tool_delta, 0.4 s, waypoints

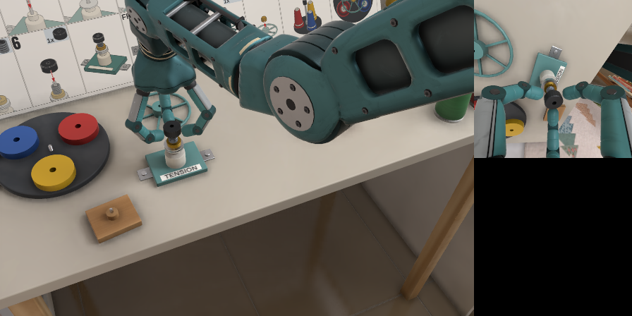R -96 569 563, 6 97 -22, 25 -22 -94, 34, tips 0 -26 136, 22 13 136, -22 13 136. Camera 648, 1 74 67, 100 -1 0

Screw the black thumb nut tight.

R500500501500500499493t500505500i496498500m504498500
